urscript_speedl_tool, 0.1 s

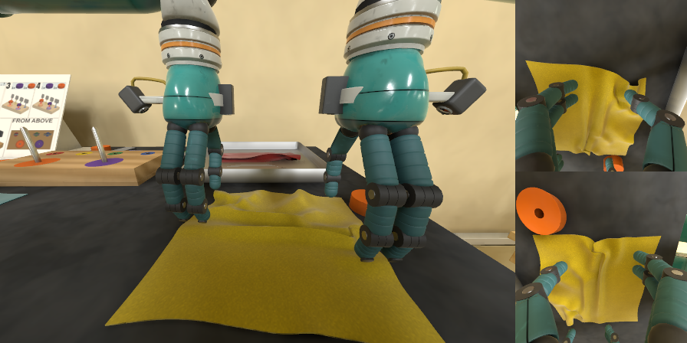R 105 106 168, 0 100 -2, -4 -2 -100, 96, tips 0 -59 146, 12 54 147, -12 55 147. L -71 107 210, -1 100 -2, 6 2 100, 67, tips 0 43 145, 12 -41 147, -12 -42 147. Base. Head 0 20. Camera 154, 0 34 94, 100 0 0

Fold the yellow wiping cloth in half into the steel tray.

speedl(in_tool([0.000, 0.000, 0.000, 0.00, 0.00, 0.00]), a=5) # right
rq_move(91) # right
set_thumb([0.000, 0.028, 0.000]) # right
set_index([0.000, -0.039, 0.000]) # right
set_middle([0.000, -0.038, 0.000]) # right
speedl(in_tool([0.000, 0.000, 0.000, 0.00, 0.00, 0.00]), a=5) # left
rq_move(136) # left
set_thumb([0.000, 0.000, 0.000]) # left
set_index([0.000, 0.000, 0.000]) # left
set_middle([0.000, 0.000, 0.000]) # left
set_base([0.000, 0.000, 0.00])
set_head([0.00, 0.00])
